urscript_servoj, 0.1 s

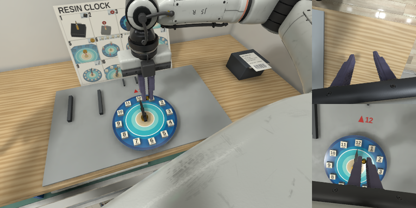R joints 95 46 -93 111 -87 90 80, 428 -188 94, 1 0 -100, -27 -96 0, 12. L joints 111 51 -110 89 -77 86 -142, 505 316 127, 1 0 -100, -5 100 0, 50. Torso joints 359. Base. Head -32 52. Camera 134 -40 471, 52 -32 -79, -53 -85 0
servoj([1.6609, 0.8027, -1.6161, 1.9302, -1.5115, 1.5656, 1.3981]) # right
rq_move(231) # right
servoj([1.9316, 0.8975, -1.9251, 1.5541, -1.3500, 1.5045, -2.4769]) # left
rq_move(155) # left
set_torso([0.359])
set_base([0.000, 0.000, 0.0000])
set_head([-0.5569, 0.9083])

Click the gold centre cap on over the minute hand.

servoj([1.6596, 0.7613, -1.6047, 2.0237, -1.4985, 1.5659, 1.5328]) # right
rq_move(255) # right
servoj([1.9318, 0.8967, -1.9251, 1.5543, -1.3504, 1.5044, -2.4760]) # left
set_base([0.000, 0.000, -0.0001])
